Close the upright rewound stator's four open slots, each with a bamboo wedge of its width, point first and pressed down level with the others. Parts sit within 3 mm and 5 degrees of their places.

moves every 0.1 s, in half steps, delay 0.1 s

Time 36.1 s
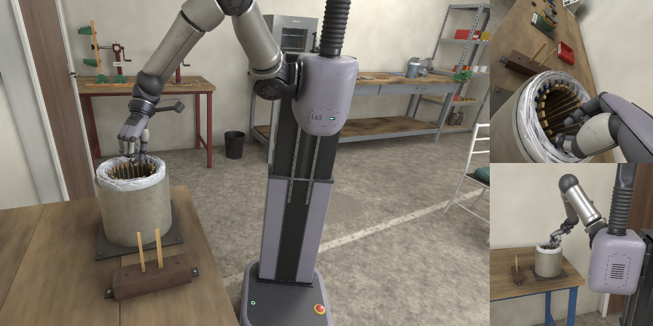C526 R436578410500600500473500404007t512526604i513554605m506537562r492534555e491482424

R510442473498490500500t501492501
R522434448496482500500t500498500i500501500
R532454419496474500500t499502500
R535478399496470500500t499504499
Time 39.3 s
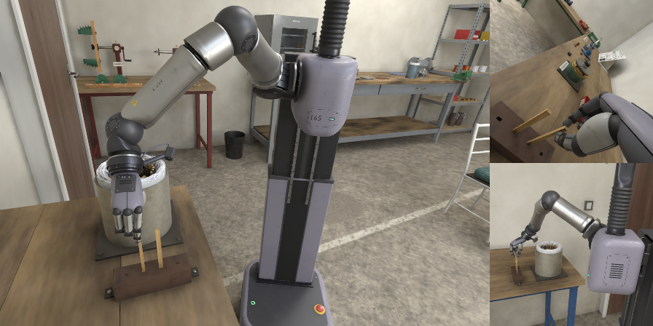C526 R454589355502600493528493404003t513528604i514550605m506537562r492534556e495501406

R502498502i500496500
Rt500504500i500496500
Rt500504500i500495500
Rt500501500i500498500
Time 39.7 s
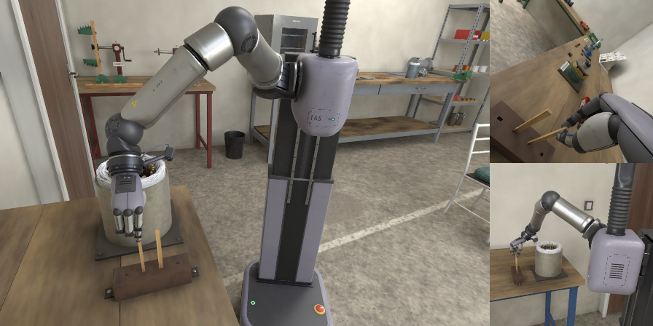C526 R454589355502600493529493404000t512532605i513546606m506537562r492534556e495501406

Rt501502499i501496498r500500498
Ri501497498
Rt501504498i500500499
Rr500500499
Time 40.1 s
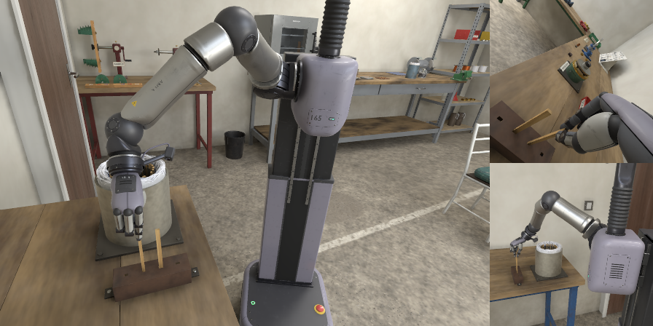C526 R454589355502600493529493404000t513530605i514543605m506537562r492534554e495501406

Rr500500499
Rt500505499
Rr500499499
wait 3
R502474502
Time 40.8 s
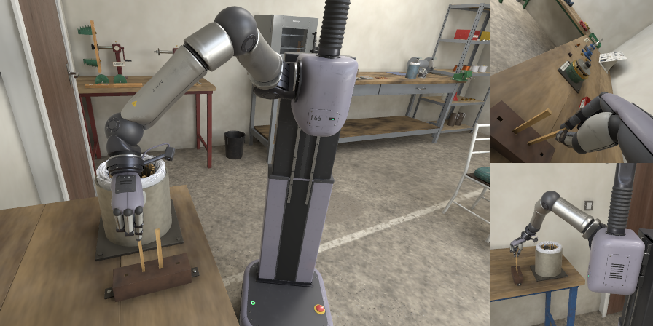C526 R454589355502600493529493404000t512531605i514544606m506537562r492533552e495501406

R502448502
R502420502500496500500
R504404502500492500500
R502388500500482500500
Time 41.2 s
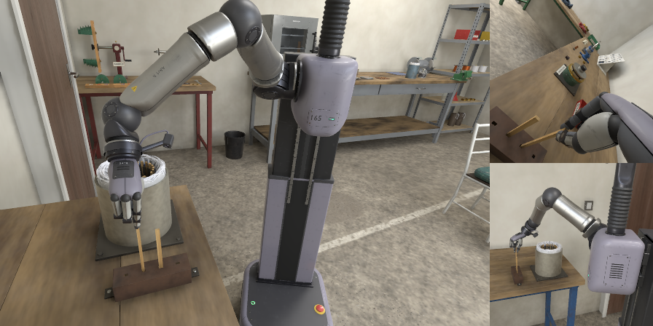C526 R454580355502600493530493405000t512531605i514544606m506537562r492533552e497497407

R502380500500472500500
R502374500500464500500
R502374506502462500500
R500378522502462500500
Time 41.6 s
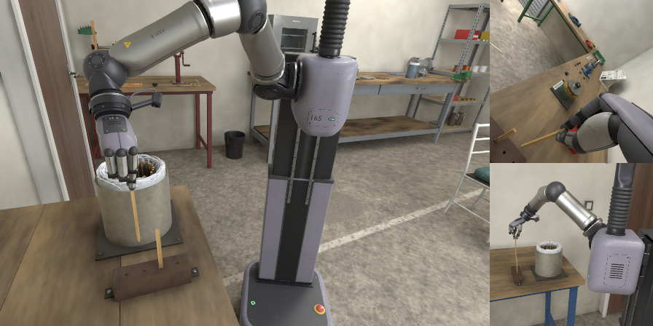C526 R454559354503600494546493412000t512531605i514544606m506537562r492533552e499490411

R495388544502464502500
R489414575500464500500
R483444601500462500500e475466548
R480472618500462500500
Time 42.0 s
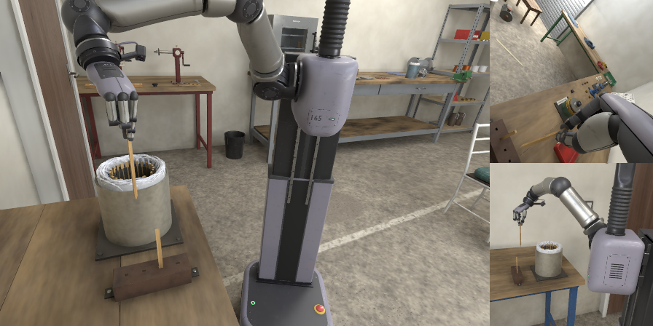C526 R453540363504600495565494424000t512531605i514544606m506537562r492533552e497485416

R481488624502462500500
R483498624502462500500
R483506620502464500500
R487522595502472500500
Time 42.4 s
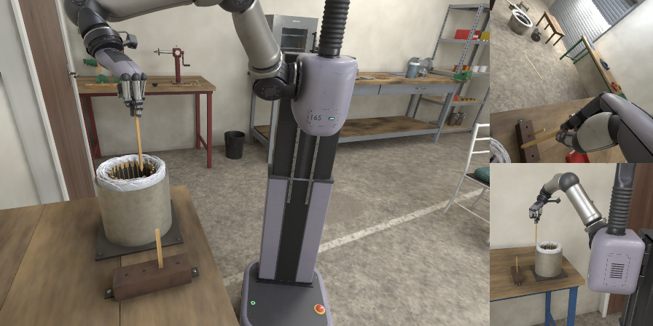C526 R449538385505600497581494442000t512531605i514544606m506537562r492533552e493480425

R493534565502480500500
R498530532
hold
hold
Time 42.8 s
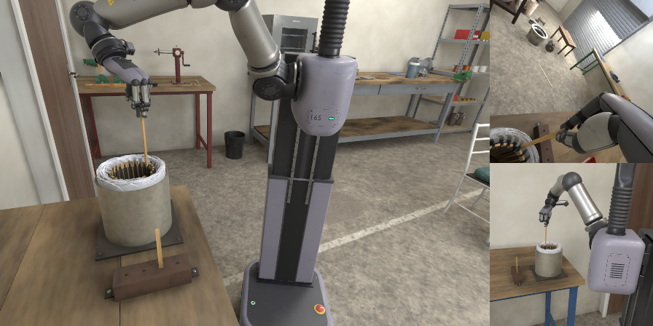C526 R447543396505600498587494451000t512531605i514544606m506537562r492533552e490480428

R502498502500500502500
R502498502
hold
R502500500
R502508500500502498500
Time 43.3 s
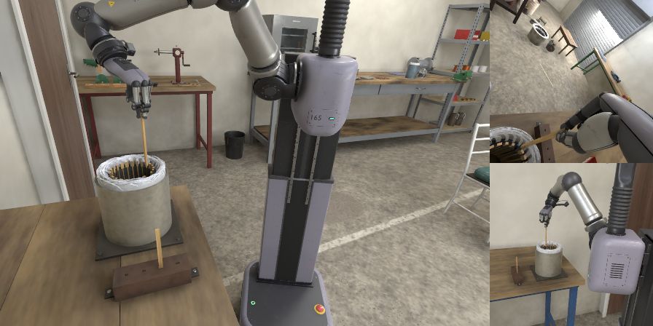C526 R447543396504600498587495451000t512531605i514544606m506537562r492533552e490480427

R502518500498502496500
R502524500e486506503
R502526500498502498500e488506503
R502522500
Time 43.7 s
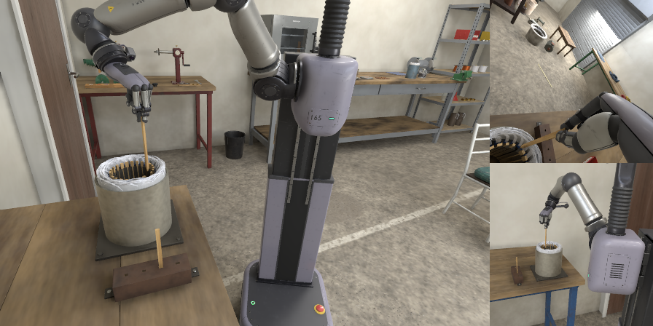C526 R447546396506600497587493451000t512531605i514544606m506537562r492533552e489480427

R502516500
hold
hold
hold
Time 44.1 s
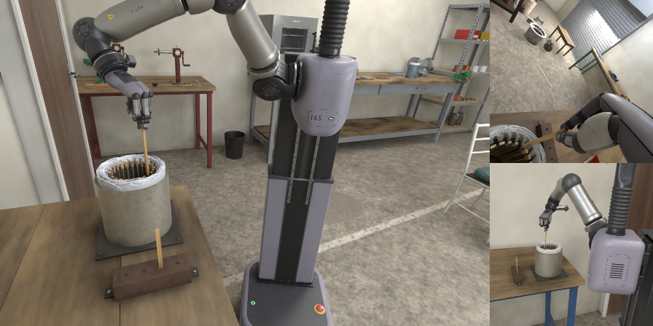C526 R447549396506600496586493450000t512531605i514544606m506537562r492533552e488481427

hold
R504500502
hold
R504504502
R504506502
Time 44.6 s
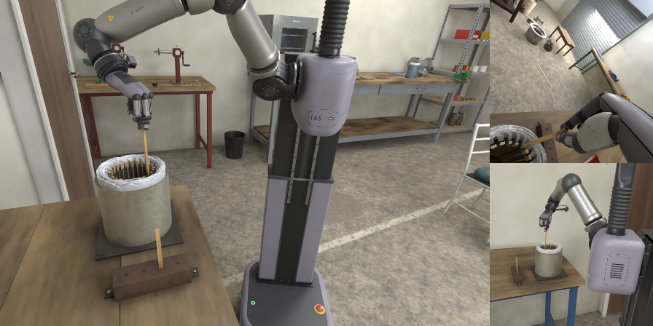C526 R447550396506600496586493450000t512531605i514544606m506537562r492533552e488481427

R504512502
R502518500
R502526500
R502534500
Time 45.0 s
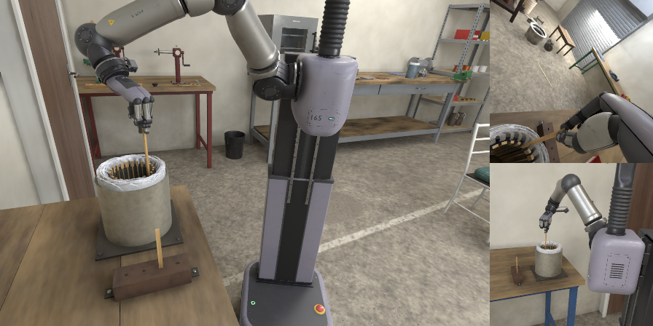C526 R447552396506600496586493450000t512531605i514544606m506537562r492533552e488482427

R502542500
R502546500
R502546500
R502544500
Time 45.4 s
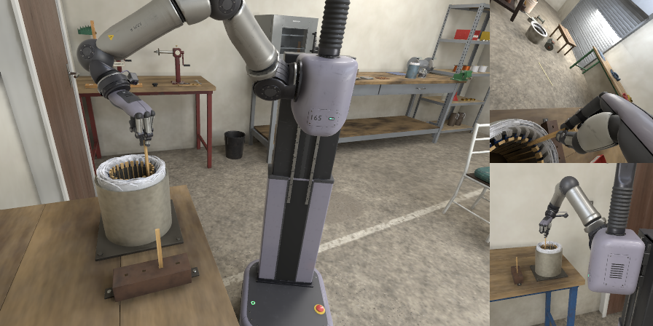C526 R447560396506600496586493450000t512531605i514544606m506537562r492533552e486484425

R504534502
R504522502
hold
hold
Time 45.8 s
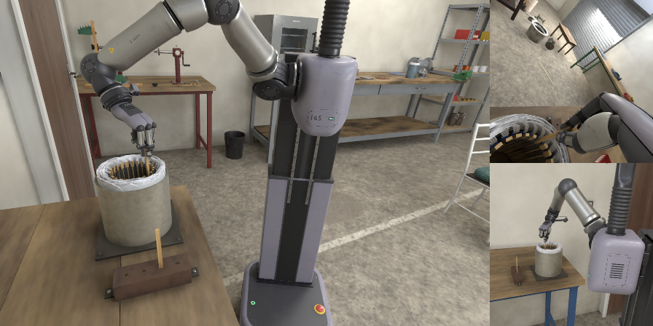C526 R447566396506600496586493450000t512531605i514544606m506537562r492533552e484487424

hold
Rt500504499i500498499r500500499
Rt500501500i500499500
Rt500499500i500501500r500500501
Rt500498500i499503501r500500501
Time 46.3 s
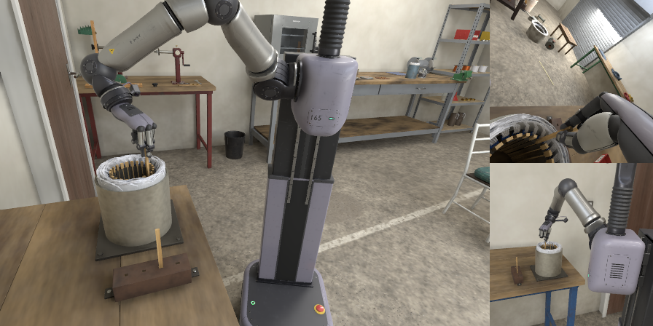C526 R447566396506600496586493450000t512530605i514543605m506537562r492533552e484487423

Rt500497500i499504501
Rt500496500i499506501
R502498500t501495500i499509500r500500501
Rt501499499i499507499r500501502
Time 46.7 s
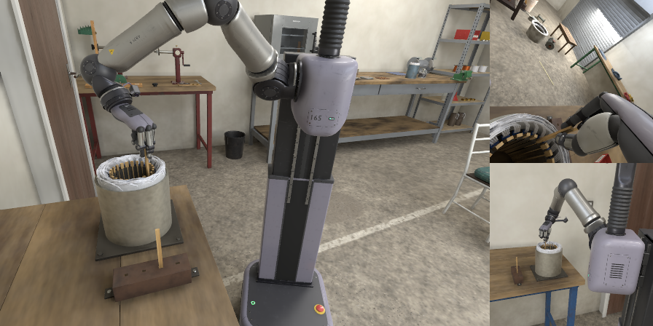C526 R447566396506600496586493450002t511527605i513546606m506537562r492533552e484487423

Rt501500500r500501502
Ri500502499r500501502
R502494502t500501500
R502474502502500504500
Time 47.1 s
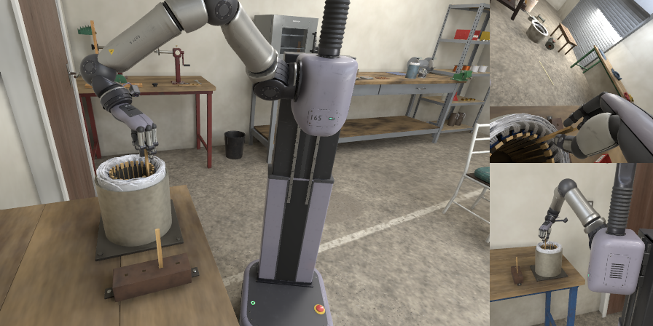C526 R447566396506600496586493450007t512525605i513553605m506537562r492534555e484487423

R500452502505500508500e521478509
R494450506507500510500e519478509
R487462511505500510500
R485486513
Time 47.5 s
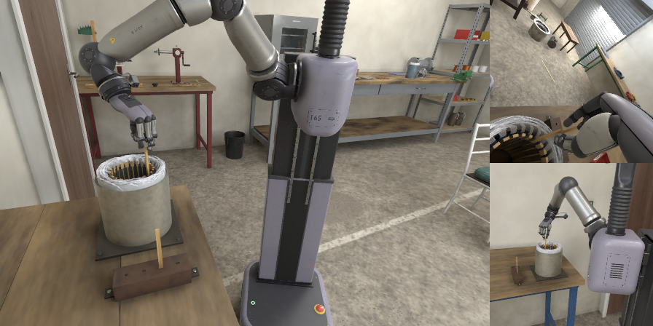C526 R447560396503600499586497450006t512526604i513552605m506537562r492534555e487484424

R489504509502500504500
R494516504
R500522500
R502536500
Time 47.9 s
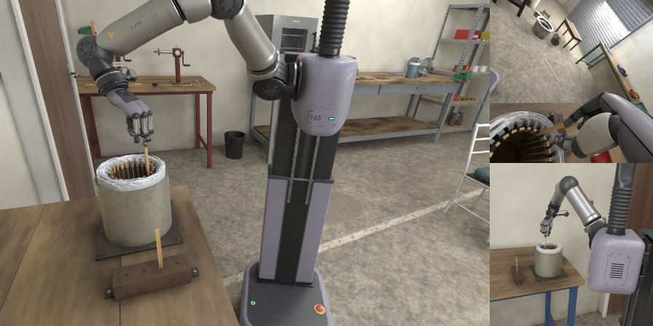C526 R444560398500600500587500450006t512526604i513552605m506537562r492534555e487484425

R502554502
R500566500
R498578502i499503502
R498576502i499504502
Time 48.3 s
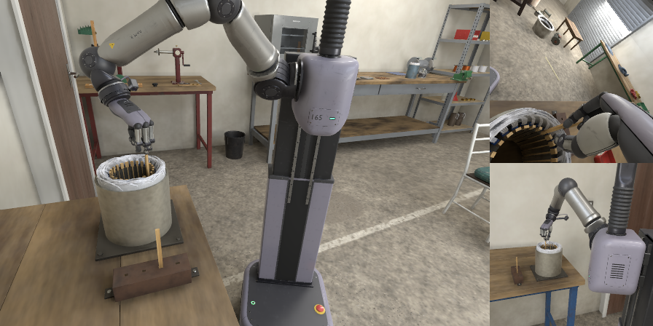C526 R445568398500600500587500450005t512526604i513550604m506537562r492534555e483489422

R498566502i499505502
R500552502
R500540502
R500526500i499504501
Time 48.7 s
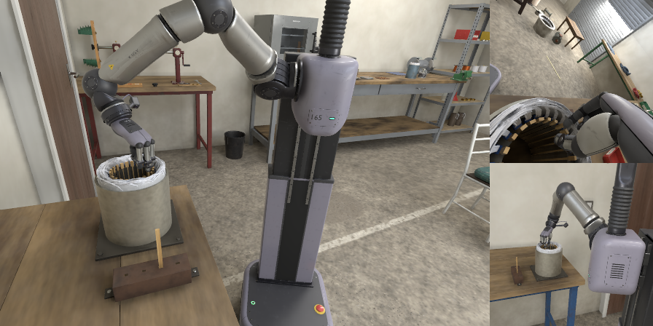C526 R444577398500600500587500450005t512526604i513551605m506537562r492534555e481492421

Ri499505501
Ri499506501
R498520502
Ri499507502
R498514502t500496500i498511502
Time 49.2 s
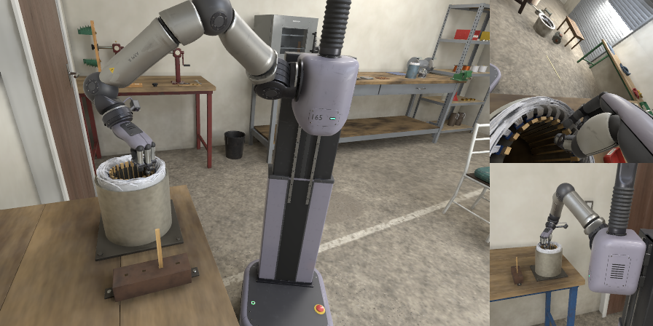C526 R444578398500600499587499450005t512526604i513550604m506537562r492534555e481493421

R498490502502502502500i498512502e503490508
R500464498502506500500i498513502
R512444475500520500500i499511501
R528438450498532500500i500499500
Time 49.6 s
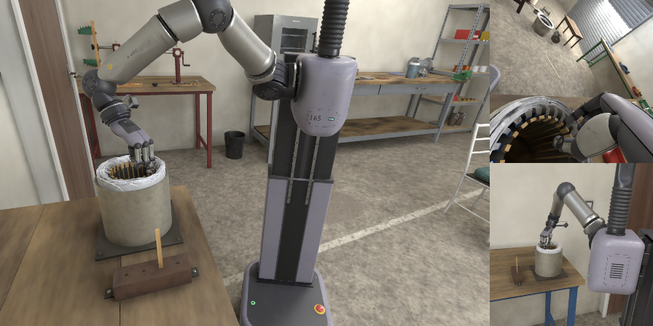C526 R443575398501600500585500448014t512523604i512562606m506537562r492534555e481491422

R541458427496542498500i501494499
R546480410496546498500
R545496402496546496500
R547500400496546498500i500498500
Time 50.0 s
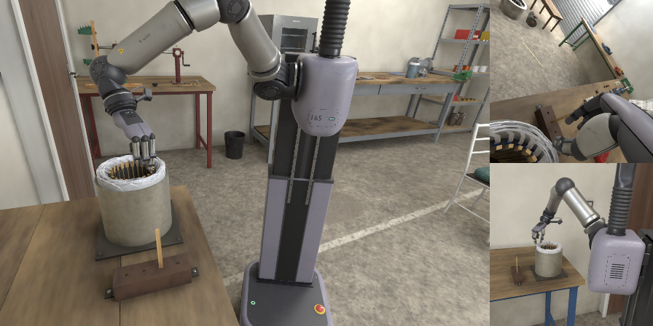C526 R450568384501600498569498428013t512522604i512558606m506537562r492534555e490486420

R547504402496546498500i500499500e544496477
R547510404496546498500
R544530413496546496500
R537552427496544498500
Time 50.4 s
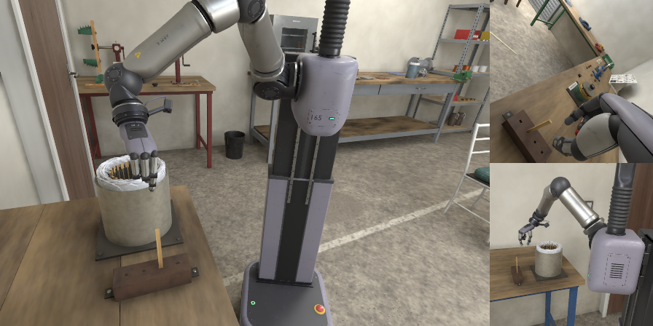C526 R458569367502600496546496411012t512522604i513556606m506537562r492534555e498485416

R524566450496532498500
R514568473498520500500
R505546492
R504522500
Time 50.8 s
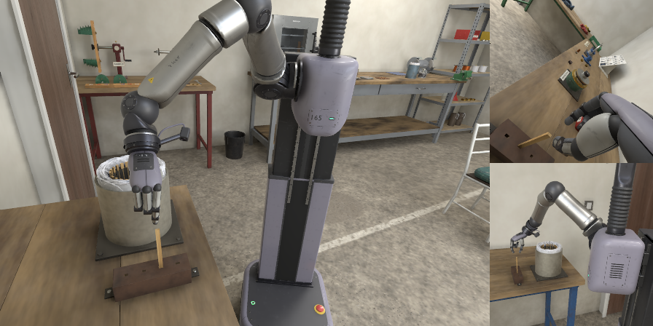C526 R462581358502600494528494404012t512522604i513556606m506537562r492534555e501490410

hold
hold
hold
R500518500498500500500t500504500i500495500
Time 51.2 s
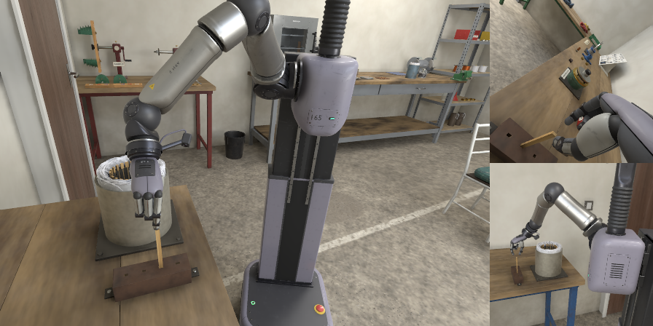C526 R463582358502600494528494404012t512522604i513556606m506537562r492534555e501491409

R500538500t500505500i500494500
R500540500i500494500
R500528502t500504500i501494500
R502512502t500504500i501494500
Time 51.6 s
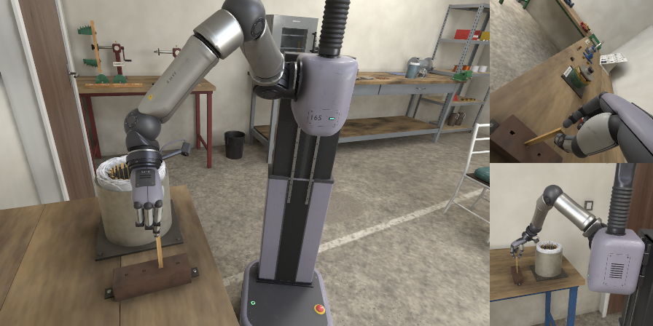C526 R462588357502600493528493404005t512527604i513551606m506537562r492534555e499494408

Rt500504500i501494500
Rt500505500i501494499
Rt500505500
Rt500502499
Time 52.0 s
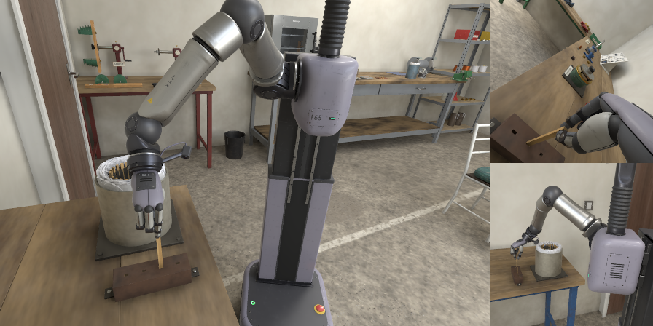C526 R462589358502600493528493404000t512531605i514545606m506537562r492534555e498495408

Rt501506498i501493498m500500499r500500499
Ri501492497m500500497r500500497
Rt501506498r499500498
hold
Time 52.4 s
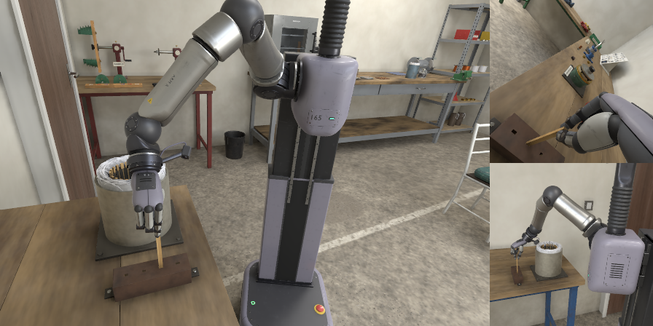C526 R462589358502600493528493404000t512531605i514543605m506537560r492534553e498495408

Rr500499499
hold
hold
Rr500499499
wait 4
R502476502
R502450502
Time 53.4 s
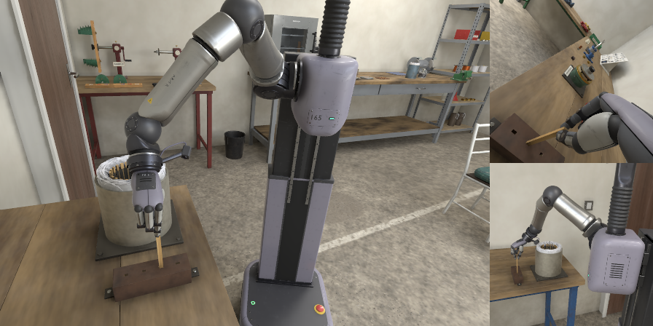C526 R462589358502600493528493404000t512531604i514543605m506537559r491532551e498495408

R502426502498504500500
R504412502498510500500
R502404502500522498500
R502402502500532498500
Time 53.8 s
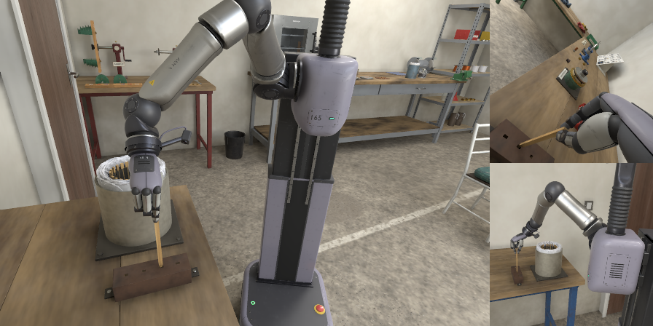C526 R462578358501600493526492404000t512531604i514543605m506537559r491532551e502489411

R502400502500540500500
R502400502500544500500
R500400504502544500500
R496402506500544500500
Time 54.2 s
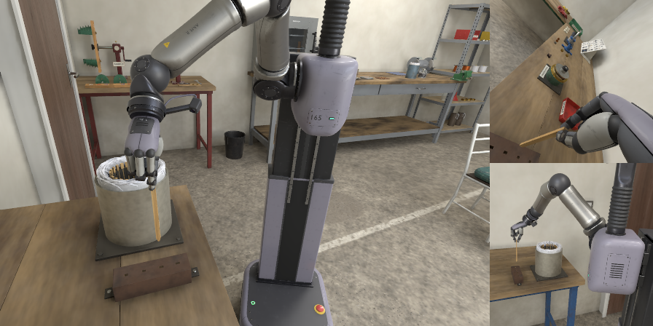C526 R462561358500600493503493400000t512531604i514543605m506537559r491532551e514481415

R485408517500544500500
R474416528500544500500
R459434543500544498500
R448454556502544498500
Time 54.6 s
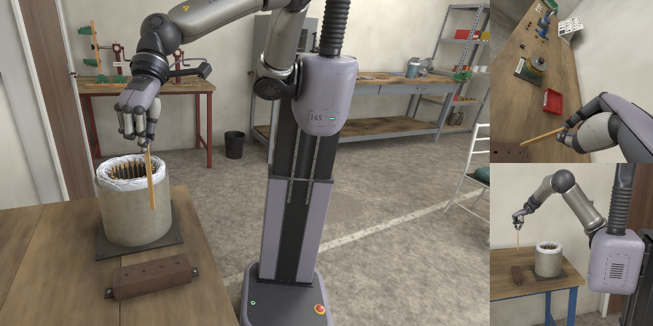C526 R459544360499600493476493403000t512531604i514543605m506537559r491532551e525478419

R438474565502544500500e499494508
R435488569502542500500e490496505
R433496569500542500500
R433498569500544500500
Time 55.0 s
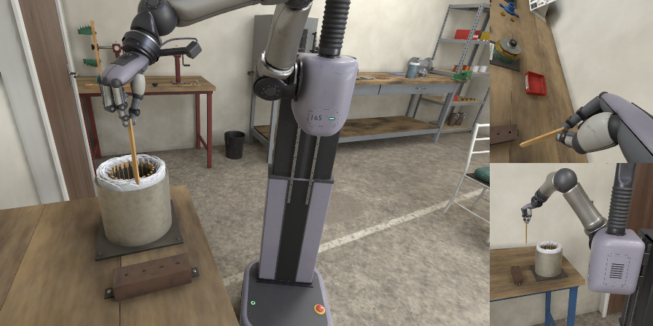C526 R449538371498600494451494413000t512531604i514543605m506537559r491532551e526476420

R433500569500544500500
R435500569502544500500
R435502569502544500500
R437504567502542502500
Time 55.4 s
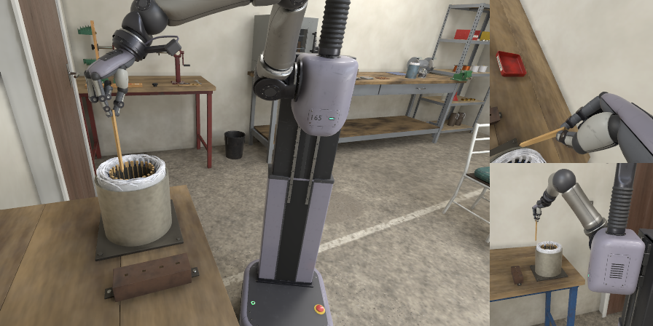C526 R436539383497600495429495430000t512531604i514543605m506537559r491532551e522478419

R448520556500534502500
R463532541500524502500
R481526521
R495512508
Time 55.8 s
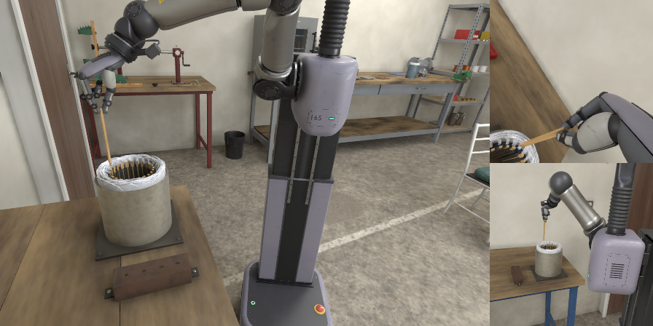C526 R426542393496600496415495447000t512531604i514543605m506537559r491532551e518480416

R502502502
hold
hold
hold
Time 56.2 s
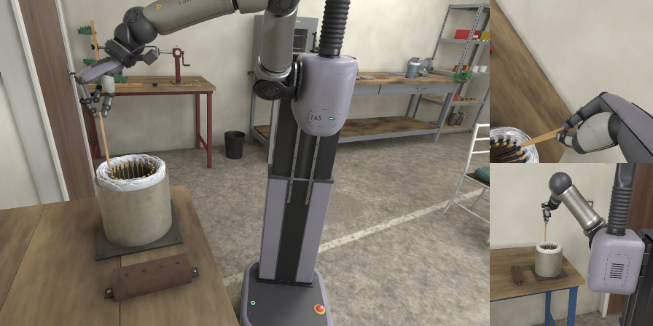C526 R425544394496600497415494448000t512531604i514543605m506537559r491532551e517480416

hold
hold
R502498500
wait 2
R504508500502504500500
R504518500502508500500
R504526498502508502500
R504526498e498504496
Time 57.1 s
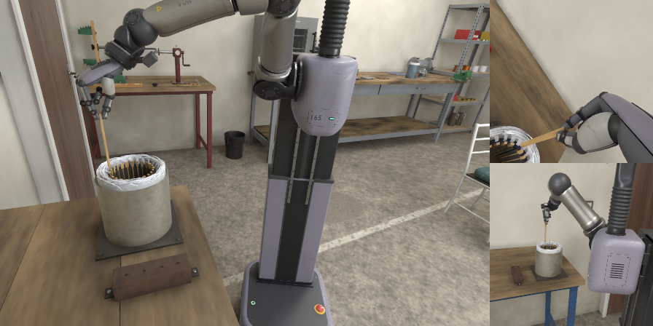C526 R425545394496600497413495450000t512531604i514543605m506537559r491532551e517481415

R504522500
R502514502500502500500
R502506502
hold
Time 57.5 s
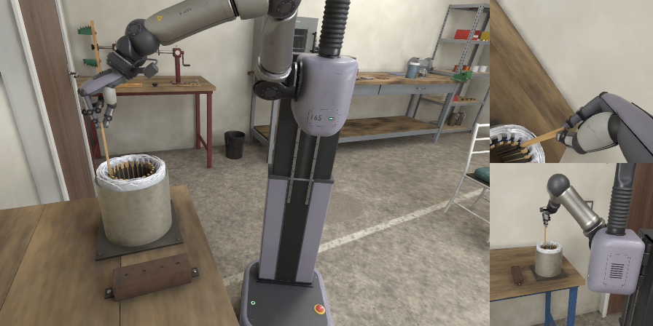C526 R425549394495600498412495452000t512531604i514543605m506537559r491532551e517482414

hold
hold
R502500502
hold
R502504502
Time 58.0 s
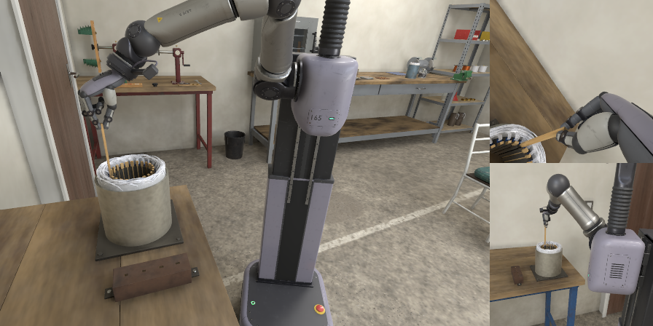C526 R425550394495600498412495453000t512531604i514543605m506537559r491532551e517482414

R502506502
R502512500
R502518500
R502526502
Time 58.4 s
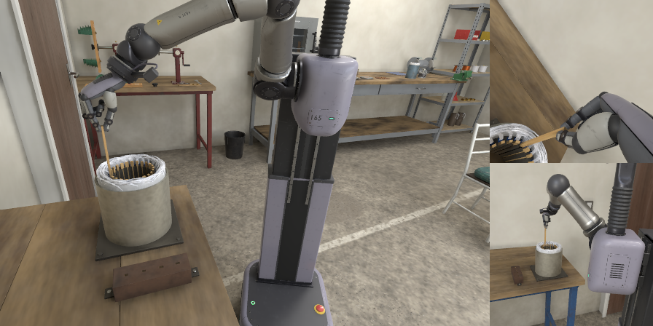C526 R425552394495600498412495452000t512531604i514543605m506537559r491532551e516482414

R502534502
R504540502
R504544502
R504542500
